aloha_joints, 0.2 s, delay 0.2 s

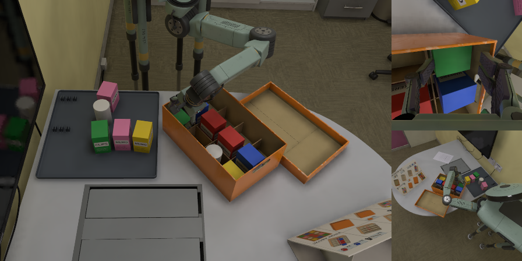R joints -38 100 80 101 54 100 4, 614 -146 122, -39 -12 -91, -87 -27 41, 80. Torso joints 553. Base. Camera 1389 -469 1098, -55 28 -79, 37 93 6
[-0.663, 1.744, 1.395, 1.758, 0.939, 1.753, 0.073, 0.67, 0.553, 0.000, 0.000, 0.000]

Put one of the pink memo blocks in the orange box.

[-0.621, 1.827, 1.310, 1.691, 0.865, 1.826, 0.068, 0.67, 0.553, 0.000, 0.000, 0.000]
